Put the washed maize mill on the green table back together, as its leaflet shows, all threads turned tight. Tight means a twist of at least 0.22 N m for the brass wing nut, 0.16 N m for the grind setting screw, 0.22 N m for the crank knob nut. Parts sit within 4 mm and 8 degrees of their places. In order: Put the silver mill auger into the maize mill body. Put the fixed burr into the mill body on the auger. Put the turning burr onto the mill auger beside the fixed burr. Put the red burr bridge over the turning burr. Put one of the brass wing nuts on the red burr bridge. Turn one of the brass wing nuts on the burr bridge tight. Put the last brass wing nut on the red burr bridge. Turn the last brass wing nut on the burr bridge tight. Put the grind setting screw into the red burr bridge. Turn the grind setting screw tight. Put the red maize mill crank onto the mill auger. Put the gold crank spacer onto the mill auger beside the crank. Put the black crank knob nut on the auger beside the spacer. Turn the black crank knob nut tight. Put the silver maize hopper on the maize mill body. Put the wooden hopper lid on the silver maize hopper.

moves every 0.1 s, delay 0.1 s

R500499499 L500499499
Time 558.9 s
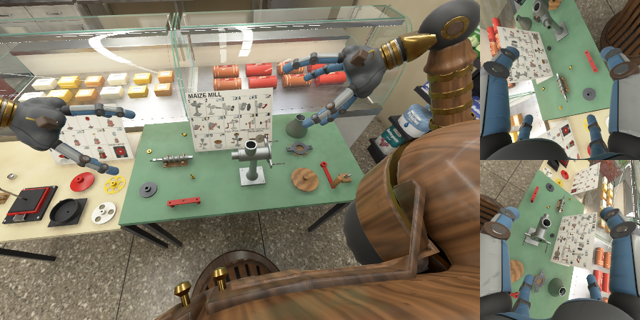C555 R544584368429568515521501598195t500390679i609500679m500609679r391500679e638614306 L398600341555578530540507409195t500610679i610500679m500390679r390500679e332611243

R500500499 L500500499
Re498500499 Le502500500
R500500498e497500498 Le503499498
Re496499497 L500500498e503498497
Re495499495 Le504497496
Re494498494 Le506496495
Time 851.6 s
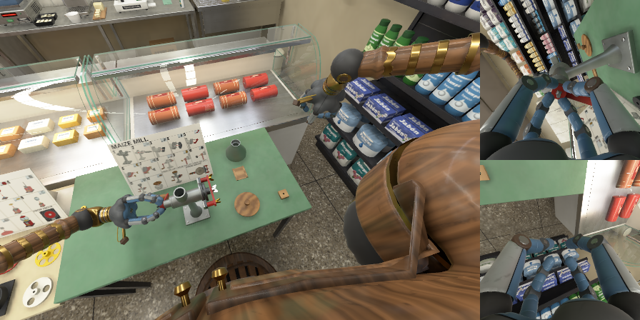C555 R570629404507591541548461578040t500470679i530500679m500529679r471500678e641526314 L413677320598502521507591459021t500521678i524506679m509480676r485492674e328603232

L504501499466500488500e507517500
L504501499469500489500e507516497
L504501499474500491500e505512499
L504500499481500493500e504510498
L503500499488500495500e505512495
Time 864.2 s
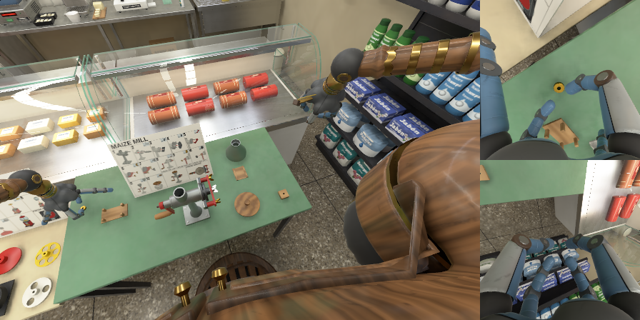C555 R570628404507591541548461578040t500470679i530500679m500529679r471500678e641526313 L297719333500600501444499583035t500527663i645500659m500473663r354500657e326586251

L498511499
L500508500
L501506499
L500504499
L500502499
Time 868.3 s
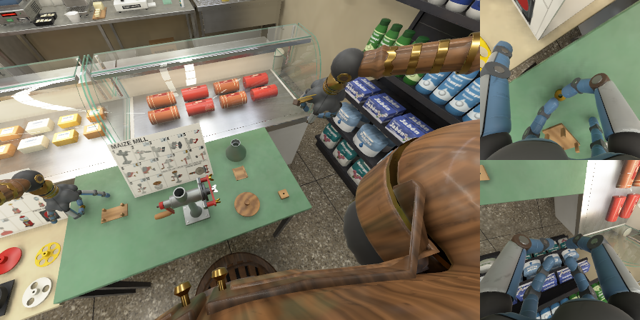C555 R570628404507591541548461578040t500470679i530500679m500529679r471500678e641526314 L297721333500600500444500583016t500518662i621500675m500483661r384500676e327589253

hold
L501499500
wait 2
L501493499
L502486499501501501500
L509480497505507501500
L519476495509513500500
L530475493514517499500
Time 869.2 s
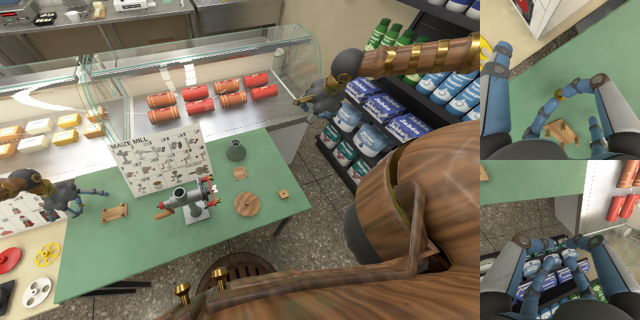C555 R570628403507591541548461578040t500470679i530500679m500529679r471500678e641526313 L299716332499600503448497585016t500518662i621500675m500483661r384500677e325584249

L540476491517519498500
L545479490518520494500
L546481491518520490500
L543484491517520487500
L540486492515520485500
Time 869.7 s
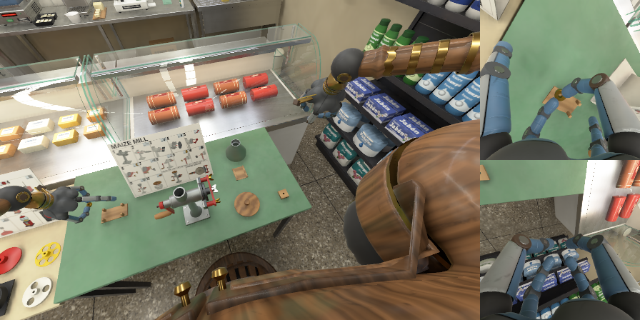C555 R570628404507591541548461578040t500470679i530500679m500529679r471500678e641526314 L320703330512594531479472594016t500518662i621500675m500483661r384500677e322579222

L537488493513520483500
L535489494512521481500
L533489495511521480500
L532490495511520480500
L534491494513518481500
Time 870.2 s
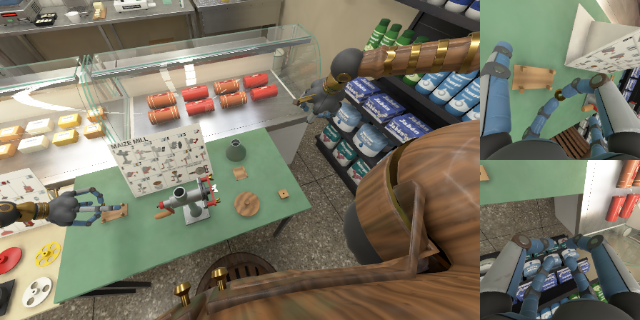C555 R570628404507591541548461578040t500470679i530500679m500529679r471500678e641526314 L341696327552576539503452588016t500518662i621500675m500483661r384500677e329600207

L536491493516516482500
L539489492520513484500
L542489491524511485500
L545488490526509486500
L546488490528507487500
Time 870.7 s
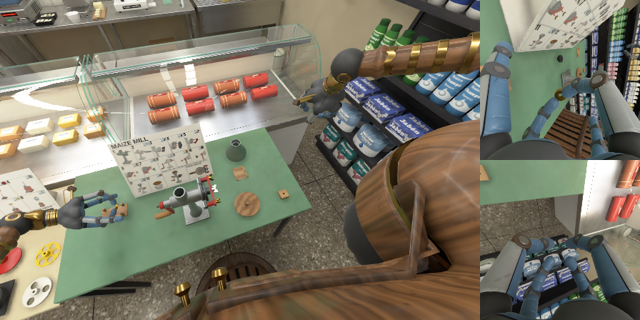C555 R570628404507591541548461578040t500470679i530500679m500529679r471500678e641526314 L362690323581542540508424564016t500518662i621500675m500483661r384500677e340622204

L548488491529506489500
L549487490530505491500
L550487490532503494500
L549487491532501497500e535527490
L544488494530500499500e517511493
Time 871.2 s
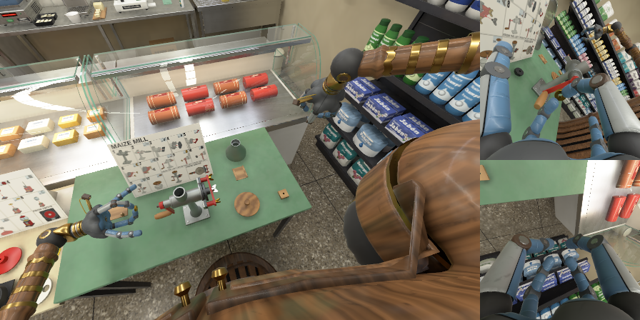C555 R570628404507591541548461578040t500470679i530500679m500529679r471500678e641526314 L389682318590504544498401513016t500518662i621500675m500483661r384500677e363646195

L535491497525500500500e507504497
L524496499517499501500e503503501
L514499500510499501500e501502502
L507499500505500501500e500501503
hold
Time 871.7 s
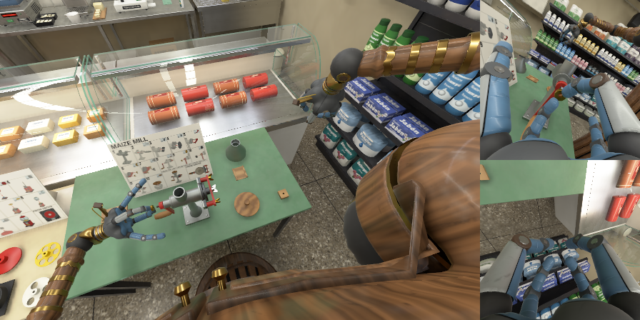C555 R570628404507591541548461578040t500470679i530500679m500529679r471500678e641526314 L406677317589487543499404472016t500518662i621500675m500483661r384500677e369649192

hold
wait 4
L499500498
hold
L500500498
Lt500496497m500504498
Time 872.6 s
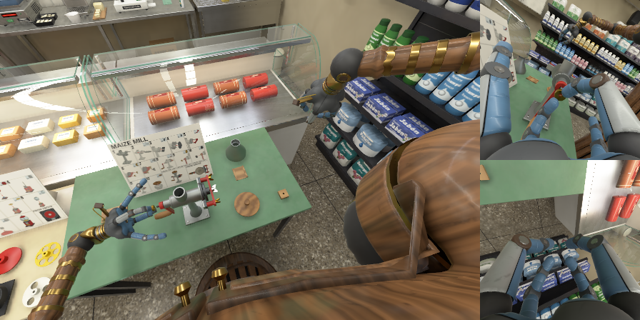C555 R570628404507591541548461578040t500470679i530500679m500529679r471500678e641526314 L406677317589487543500404471016t500518662i621500675m500483661r384500677e369649193

hold
hold
L501499500500501499500e495498503
L503498500t500497498m500506497e491495505
L504499501e491494503
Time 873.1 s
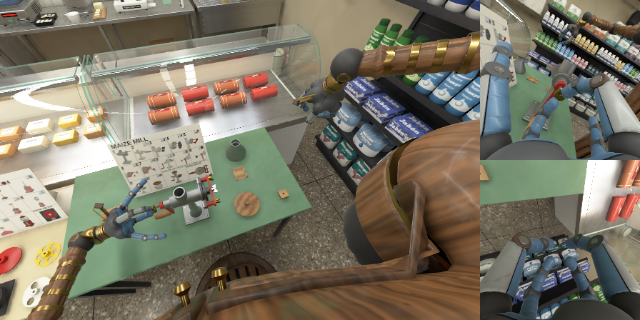C555 R570628404507591541548461578040t500470679i530500679m500529679r471500678e641526314 L406677317589486543499404471016t500518661i621500675m500482662r384500677e368649193

L504499501e492494503
L505499500e492495503
L505499500e492494502
L504500500e492495503
L504500500m500507495e492495503
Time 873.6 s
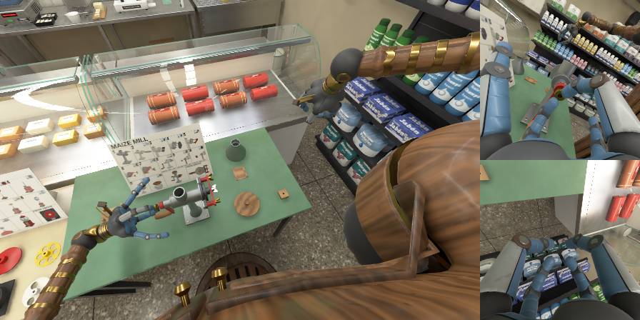C555 R570629404507591541548461578040t500470679i530500679m500529679r471500678e641526314 L409677318590486542499404471016t500518661i621500675m500482663r384500677e363645194

L505500501e492495504
L505499501e493494504
L505499500e493495504
L505500500e493495504
hold
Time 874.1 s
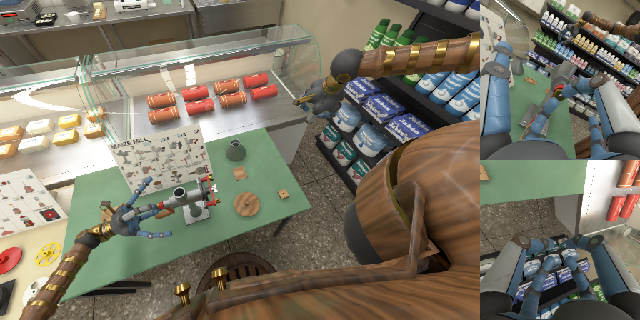C555 R570629404507591541548461578040t500470679i530500679m500529679r471500678e641526314 L412677319590486542499404471016t500518662i621500675m500483662r384500677e359642195

hold
hold
Lt500497499m500504498
L501499499t500499499m500501499
Lt500501500m500499500
L500499499t500502500
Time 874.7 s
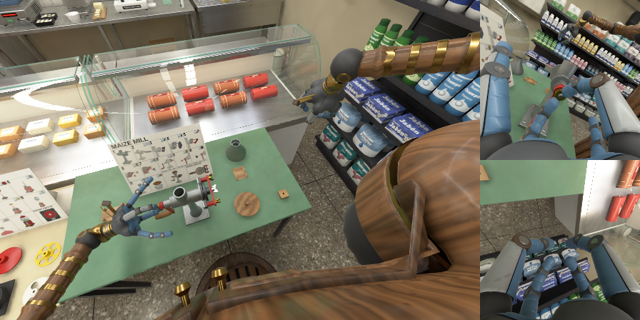C555 R570629404507591541548461578040t500470679i530500679m500529679r471500678e641526314 L412677319590486542499404471016t500519662i621500675m500483661r384500677e358642196

Lt500503500m500498500
L499499499t500503500m500497500
L497499498t500506500i505500497m500493500r494500497
L493500497t500508500i513500491m500490501r484500492
L487500495t500506501i514500491r483500491
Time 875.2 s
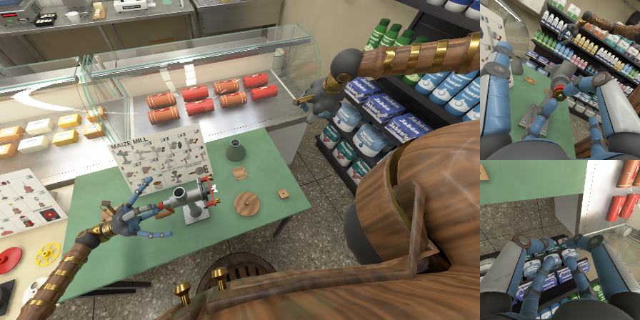C555 R570629404507591541548461578040t500470679i530500679m500529679r471500678e641526314 L411677319590486542499404471024t500523662i622500675m500479661r383500676e358641196

L481499492i515500489m500494502r484500490
L470499488i513500490m500497501r485500489
L461500484t500501500i510500492r488500491
L456500483r492500494
L459499485
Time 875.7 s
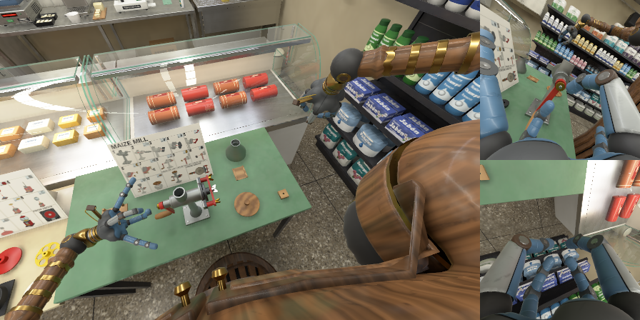C555 R570629404507591541548461578040t500470679i530500679m500529679r471500678e641526314 L398677314589486543499404471039t500529663i643500660m500470663r357500661e356638194

L475499491i501500499e491493504
Lr499500499
L501500499
hold
hold
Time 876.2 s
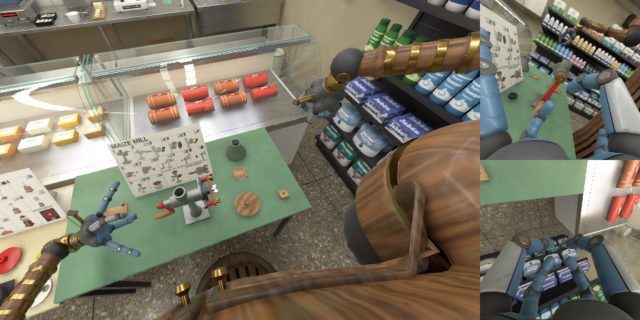C555 R570628404507591541548461578040t500470679i530500679m500529679r471500678e641526314 L386677310590486542499404471040t500530663i646500658m500470663r354500658e353635194

hold
Lt500503503i498500501m500497503r501500501
Lt500520513i490500508m500480513r510500508
Lt500546519i478500515m500451519r522500515
Lt500563513i470500518m500432513r530500518
Lt500552503i474500514m500447503r526500513
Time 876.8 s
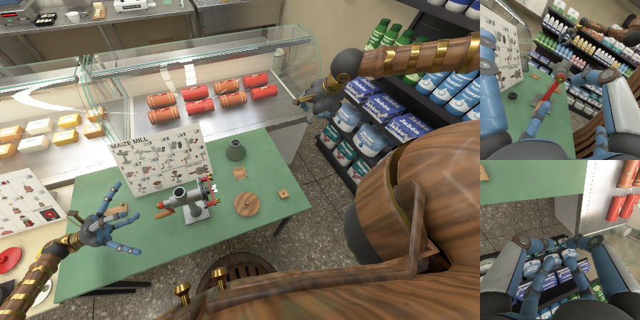C555 R570628404507591541548461578040t500470679i530500679m500529679r471500678e641526314 L386677310590486542499404471084t500552677i636500665m500449677r364500666e353635194

Lt500534496m500466496
hold
hold
Lt500503499i499500500
Lt500501500
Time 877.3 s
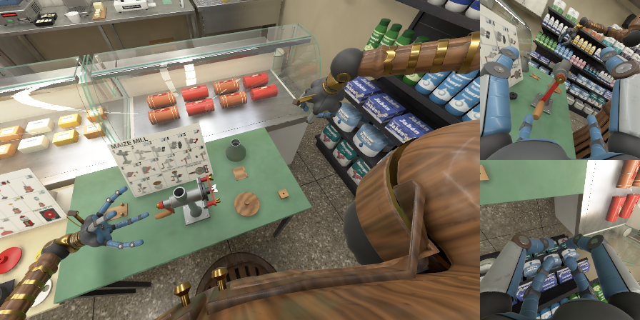C555 R570628404507591541548461578040t500470679i530500679m500529679r471500678e641526314 L386677310590486542499404471195t500609679i610500679m500391679r390500679e353635194

hold
L498499499501500501500t500491501i495500500m500505500r506500501
L495497500501500504500t500487500i489500500m500511500r512500500
L493497504501500508500t500489500i489500500m500511500r512500500
L492497512502500513500t500492499i489500499m500510499r510500499
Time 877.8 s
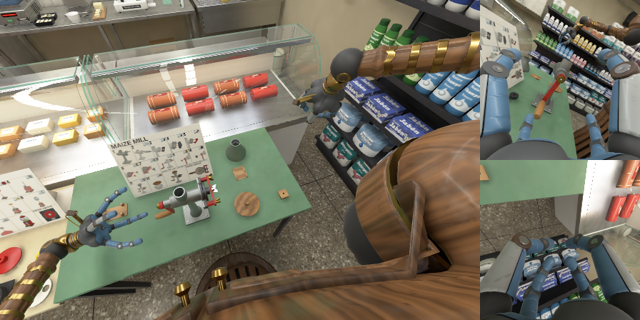C555 R570628404507591541548461578040t500470679i530500679m500529679r471500678e641526314 L385676310590488542501404470186t500602679i604500679m500396680r397500679e352634194

L494498521502500517500t500495500i489500500m500510500r511500500
L498499527500500521500t500495500i489500500m500510500r512500500
L501499529499500523500t500494500i488500500m500511500r512500500
L503500528499501524500t500493500i489500500m500511500r512500500
L505500526498502524500t500492500i489500500m500511500r512500500
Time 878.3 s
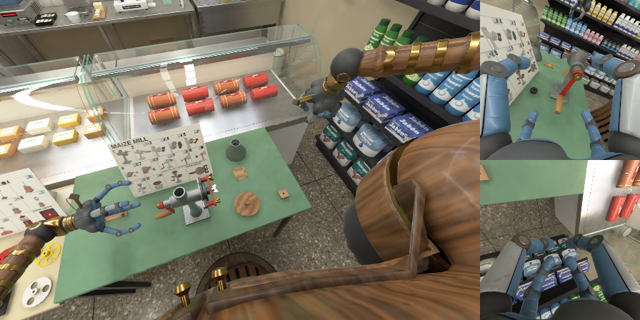C555 R570628404507591541548461578040t500470679i530500679m500529679r471500678e641526314 L383677322589518541532411469158t500591679i586500679m500413679r415500679e342624199

L507500525497502524500t500492500i488500500m500511500r512500500e472458525
L508501523497502524500t500492500i488500500m500511500r512500500e473455529
L509501522498501523500t500491500i488500500m500511500r512500500e476453533
L510501521499500523500t500491500i488500500m500512500r512500500e478449535
L511501519500499524500t500491500i488500500m500512500r512500500
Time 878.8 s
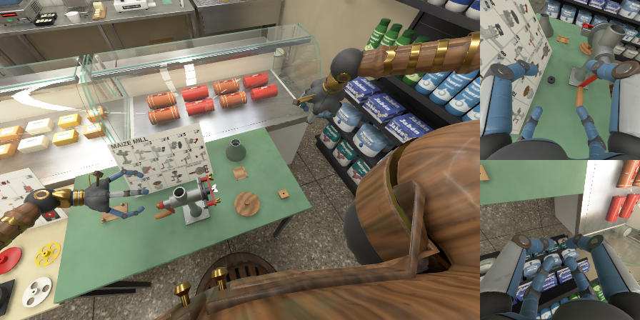C555 R570628404507591541548461578040t500470679i530500679m500529679r471500678e641526314 L386680336574557535567432470128t500578679i568500679m500430679r433500679e328602214

L512501518501498523500t500489500i488500500m500512500r512500500e486444544
L512500516501498522500t500488500i488500500m500513500r512500500e492449546
L513501515501499521500t500488500i487500500m500513500r512500500e498451554
L515502515500501520500t500488500i487500500m500513500r512500500
L516503515500503519500t500488500i487500500m500513500r512500500
